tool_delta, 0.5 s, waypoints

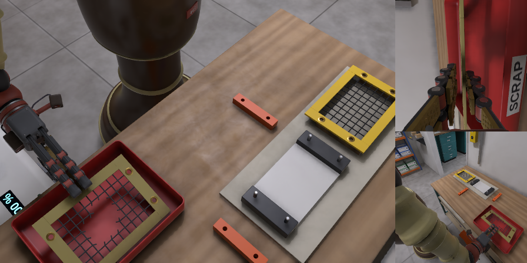R -239 707 345, 67 39 -63, -29 92 27, 14. Base. Camera 1580, 0 83 56, 100 0 0

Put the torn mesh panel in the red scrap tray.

R500505508478501500521 B500500500
